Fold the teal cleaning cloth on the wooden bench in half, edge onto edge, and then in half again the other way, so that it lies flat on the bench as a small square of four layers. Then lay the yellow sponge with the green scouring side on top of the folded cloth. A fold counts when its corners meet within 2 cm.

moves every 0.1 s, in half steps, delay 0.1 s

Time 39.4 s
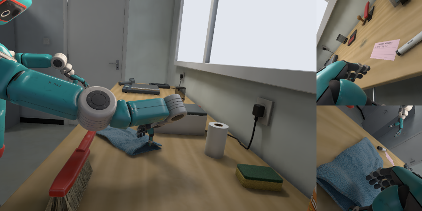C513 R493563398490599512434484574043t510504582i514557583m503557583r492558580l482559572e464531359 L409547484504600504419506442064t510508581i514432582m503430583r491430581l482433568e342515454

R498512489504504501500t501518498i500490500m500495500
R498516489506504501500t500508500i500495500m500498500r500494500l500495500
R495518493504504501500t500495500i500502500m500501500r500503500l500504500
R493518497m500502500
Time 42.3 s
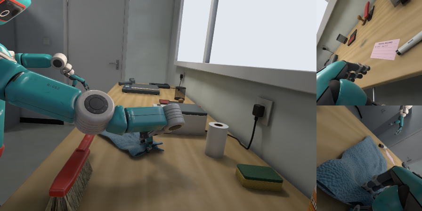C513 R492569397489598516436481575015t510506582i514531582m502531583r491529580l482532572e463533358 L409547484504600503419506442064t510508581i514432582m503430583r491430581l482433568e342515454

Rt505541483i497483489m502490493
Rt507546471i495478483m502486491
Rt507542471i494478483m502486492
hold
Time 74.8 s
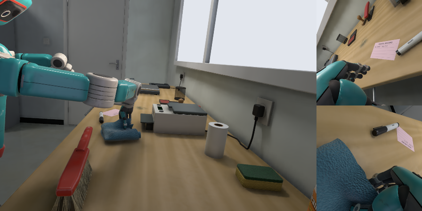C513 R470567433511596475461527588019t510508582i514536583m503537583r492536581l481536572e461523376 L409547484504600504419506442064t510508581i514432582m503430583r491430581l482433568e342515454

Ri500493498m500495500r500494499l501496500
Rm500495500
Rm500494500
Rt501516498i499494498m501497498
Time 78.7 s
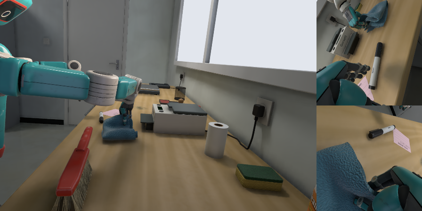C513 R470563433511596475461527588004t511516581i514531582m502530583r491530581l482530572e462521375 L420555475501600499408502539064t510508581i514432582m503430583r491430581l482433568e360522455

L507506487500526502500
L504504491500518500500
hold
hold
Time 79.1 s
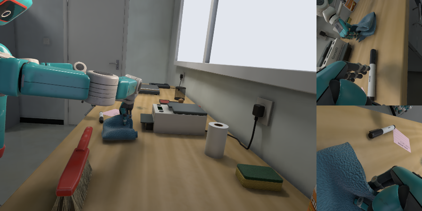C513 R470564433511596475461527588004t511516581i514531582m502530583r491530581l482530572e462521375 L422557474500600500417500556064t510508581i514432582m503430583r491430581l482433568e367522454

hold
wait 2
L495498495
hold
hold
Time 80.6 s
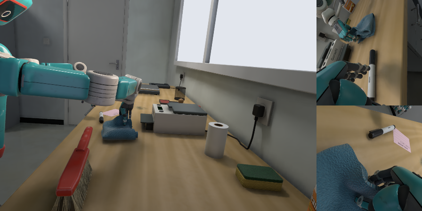C513 R470563433511596475461527588014t510519582i514544583m502543582r492542580l482543573e462521375 L422557474500600500417500556064t510508581i514432582m503430583r491430581l482433568e366522454

Rt500509498i500496499r500497500l500497500
Rt503522491i500489497m501494499
Rt505531481i500483493m501492496
Rt504526485i500485494m500492497r500497500l500498499
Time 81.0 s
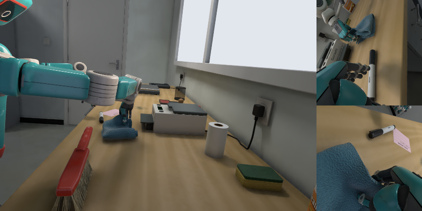C513 R470563433511596475461527588007t510525581i514542582m503542582r492540581l482541573e462521375 L422557474500600500417500556064t510508581i514432582m503430583r491430581l482433568e366522454

Rt502519490i499488496m500495498
Rt501515493i497491497m500496499l500499500
Rt500511496i497493498r500497499l500499500
Rt500508497i498494498m500497499r500497499
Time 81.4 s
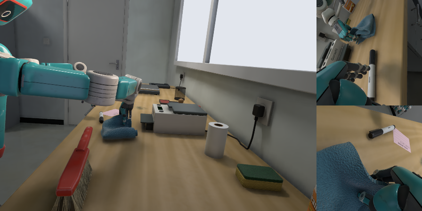C513 R470563433511596475461527588006t511526581i515542582m503542582r492539581l482539572e462521375 L422557474500600500417500556064t510508581i514432582m503430583r491430581l482433568e366522454

Rt500505499i499495499m500498500l500499500
Rt500503499i499496499
Rt499502499m500499500
Rt499502499i499497499l500499500
Rt499502500
Rt499502500
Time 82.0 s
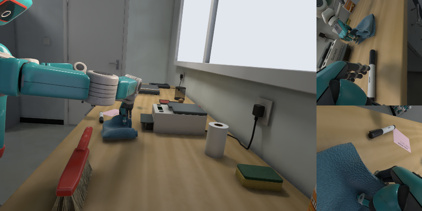C513 R470563433511596475461527588009t511523582i514542583m503541583r491538581l482538572e462521375 L422557474500600500417500556064t510508581i514432582m503430583r491430581l482433568e366522454

Rt499501500i500498500l500501500
Rt499499500i500499500m500501500r500502500l500504500
Rt499495500i500502500m500503500r500506500l500506500
Rt499495500i500503500m500504500r500508500l500507500
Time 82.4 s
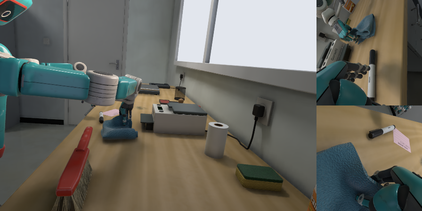C513 R470563433511596475461527588011t510521582i514543583m502542583r491539581l482539572e462521375 L422557474500600500417500556064t510508581i514432582m503430583r491430581l482433568e366522454

Rt500495500l500506500
Rt500498500l500504500
hold
hold
hold
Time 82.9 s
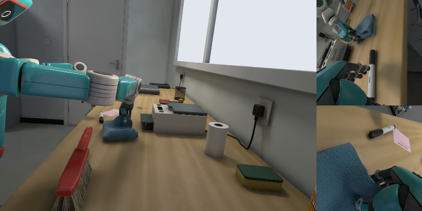C513 R470563433511596475461527588020t510516582i514546583m502546583r491546581l482547572e462521375 L422557474500600500417500556064t510508581i514432582m503430583r491430581l482433568e366522454

hold
Rt500497500i500503500m500503500r500503500l500504500
R496496497
R497494495t500497500
R497494495
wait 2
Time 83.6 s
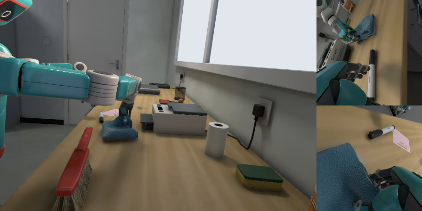C513 R470563433511596475461527588025t510513582i514549583m502549583r491549581l482550572e462521375 L422557474500600500417500556064t510508581i514432582m503430583r491430581l482433568e366522454

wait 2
R496498497t500506500i500494500m500495500r500494500l500495500
R496496497
Rt500506500i500493500m500495500r500494500l500495500
Rt500505500i500493500m500495500r500494500l500495500
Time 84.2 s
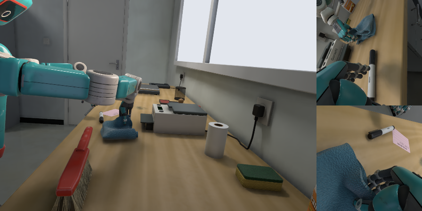C513 R470563433511596475461527588018t510517582i514545583m502545583r491545581l481547572e462521375 L422557474500600500417500556064t510508581i514432582m503430583r491430581l482433568e366522454

Rt500505500i500493500m500495500r500494500l500495500
Rt500506500i500493500m500495500r500494499l501495500
Rt500506500i500492499m500495500r501493499l501495500
Rt500508500i500491498m500495500r501494499l500495500
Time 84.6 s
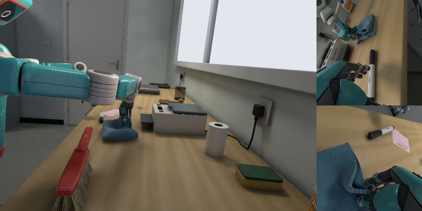C513 R470562433511596475461527588008t510521583i514539584m502540583r491538581l481541572e462521375 L422557474500600500417500556064t510508581i514432582m503430583r491430581l482433568e366522454

Rt500509499i500490497m500494500r500494500l500495500
Rt500505498i499494498m500494499r500494499l500495500
Ri499496499m500493499r500493499l500495500
Rt500509498i498495498m500496499l501495500
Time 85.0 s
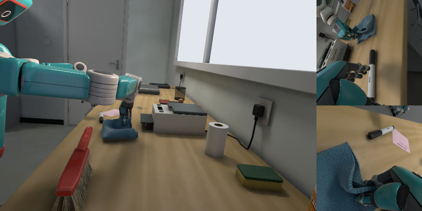C513 R470562433511596475461527588006t510520584i515535584m502535584r491534581l482535572e462521375 L422557474500600500417500556064t510508581i514432582m503430583r491430581l482433568e366522454

Rt502529489i498487494m501495496
Rt506543474i497478487m502491493
Rt509548460i496472481m502487491
Rr504491495
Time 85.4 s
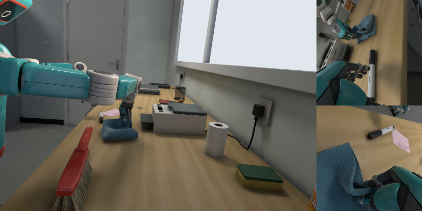C513 R470562433511596475461527588003t510521584i514535583m502533583r490531582l482530572e462521375 L422557474500600500417500556064t510508581i514432582m503430583r491430581l482433568e366522454

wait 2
Rt509545460
R499500494500504500500
R504504489502512500500
R505508487504518501500
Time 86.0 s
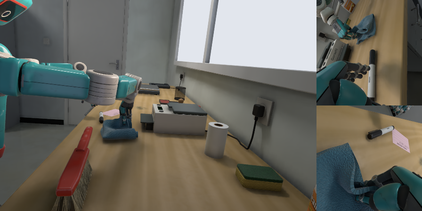C513 R470563433510596475461527588002t510522583i514535583m503533583r490531581l482530572e462521375 L422557474500600500417500556064t510508581i514432582m503430583r491430581l482433568e366522454

R505510487506518501500
R503512486506516501500
R500514488504514501500
R500512492504508501500
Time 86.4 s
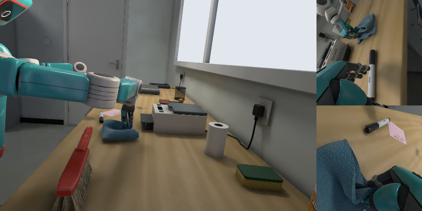C513 R472565430506597477473524593002t510522583i514535583m503533583r490531581l482530572e463522371 L422557474500600500417500556064t510508581i514432582m503430583r491430581l482433568e366522454

R499506494502504500500
R499504496
hold
hold
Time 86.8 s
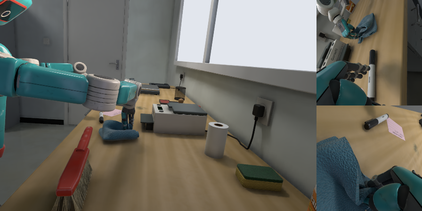C513 R472566430505597478477522595002t510522583i514534583m503533583r490531581l482530572e464523369 L422557474500600500417500556064t510508581i514432582m503430583r491430581l482433568e366522454

hold
R498498498
hold
hold
hold
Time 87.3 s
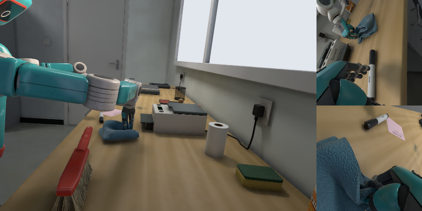C513 R472566430505597478477522595002t510521583i514534583m503533583r490530581l482530572e464523369 L422557474500600500417500556064t510508581i514432582m503430583r491430581l482433568e367522454

R496498497
hold
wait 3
R497502495502500500500t508543467i496476485m501491493r502495497l499502501
R497504495504500501500t503526487i499493496m500505499r500507501l496510502
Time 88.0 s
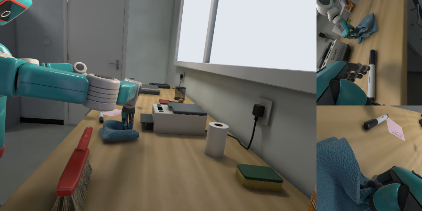C513 R472566430505597478476522595002t510521583i514534583m503533583r490530581l482530572e464523369 L422557474500600500417500556064t510508581i514432582m503430583r491430581l482433568e366522454

R496504497504500501500t501499499i500514501m500519501r499522501l497523501
R496502499504500501500t500480499i500522500m500521500r502528499l500527498
R496500501506500501500t501474499i498525498m501519500r502522497l501519498
R495498503506500501500t501473498m500513499r502510498
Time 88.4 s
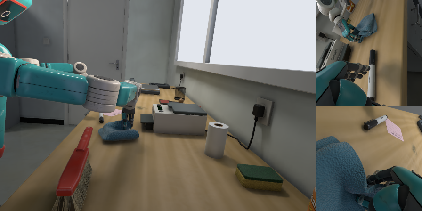C513 R472567430505598481476519595025t510516582i515550584m502551583r490554582l480552574e464524369 L422557474500600500417500556064t510508581i514432582m503430583r491430581l482433568e366522454

R495498503504500501500t501481497i499507499m500506500r501503499l501506498
R495500503504500501500t500490498i501500500l501506498
R495500503506500501500t499503501
R495498505506500501500t500515503i500494501m500497500r500495500l500498500
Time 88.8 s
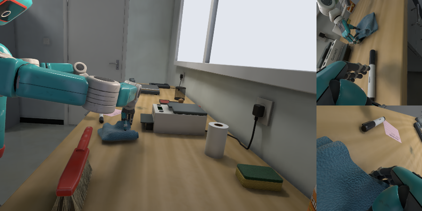C513 R471567431504599485476516596058t510493580i514561583m503560583r491560580l482559572e464524368 L422557474500600500417500556064t510508581i514432582m503430583r491430581l482433568e366522454

R497498506504500501500t501531500i499486500m500493499l500496500
R497498504504500501500t503541491i499479497m500489498r500495500l500496500
R495498503t502530491i500484497r500495500l500498499
R495500503t501516494i500487497m500488499r500487500l499490499
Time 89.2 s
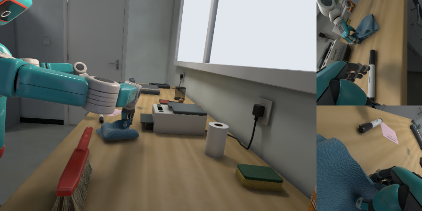C513 R471567433503599488476512596013t511525580i513546582m503551582r491555580l483553573e464525369 L422557474500600500417500556064t510508581i514432582m503430583r491430581l482433568e366522454

R495500503t500502499i500493499m500492500r500487500l499490499
R495500503t499498501i500494500r500490500l499491498
Rt499498501m500497500r500494500l500495499
Rt499497501i500497499r500496500
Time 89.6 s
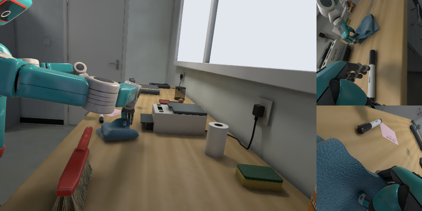C513 R471567434503599488476512596008t511525580i514543582m503543582r491542580l482542572e463525370 L422557474500600500417500556064t510508581i514432582m503430583r491430581l482433568e366522454

Rt499497501i500497499r500497500l500497500
Ri500498500r500498500
Rt499497501i500499500
Rt499496501
Rm500500501
R497494495i500499500m500501501r500501500l500502500
R497488495t500497501i500501500m500502500r500505500l500505500
